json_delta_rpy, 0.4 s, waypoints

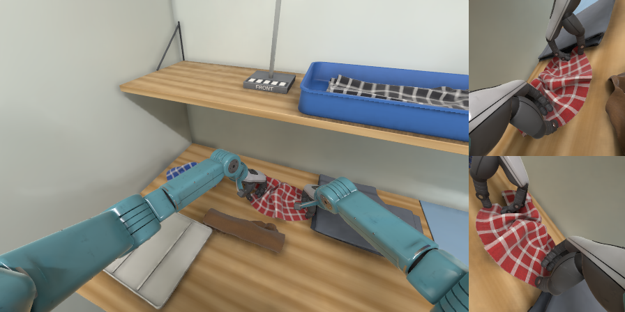R 659 -13 795, 2 0 -100, 96 29 2, 23, tips 15 29 124, 21 65 124, 4 67 125. L 652 166 795, 2 -1 -100, -84 54 -2, 19, tips 15 -31 123, 21 -63 125, 4 -66 125. Base. Head 23 37. Camera 154 34 1358, 74 31 -60, 39 -92 0

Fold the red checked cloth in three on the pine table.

{"right": {"position": {"x": 1.4, "y": 0.1, "z": -4.0}, "rotation": {"roll": 0.0, "pitch": -0.2, "yaw": 0.0}, "grip": 0.00, "thumb": {"thumb_x": 1.4, "thumb_y": 16.8, "thumb_z": -4.2}, "index": {"index_x": 0.0, "index_y": -9.9, "index_z": -1.7}, "middle": {"middle_x": 0.0, "middle_y": -6.6, "middle_z": -1.9}}, "left": {"position": {"x": -0.6, "y": 0.0, "z": -4.9}, "rotation": {"roll": -0.1, "pitch": 0.1, "yaw": 0.0}, "grip": 0.00, "thumb": {"thumb_x": 1.1, "thumb_y": -12.7, "thumb_z": -3.0}, "index": {"index_x": 0.0, "index_y": 9.0, "index_z": -2.0}, "middle": {"middle_x": 0.0, "middle_y": 5.9, "middle_z": -1.6}}, "base": {"forward": 0.0, "left": -0.1, "turn_left": 0.0}}
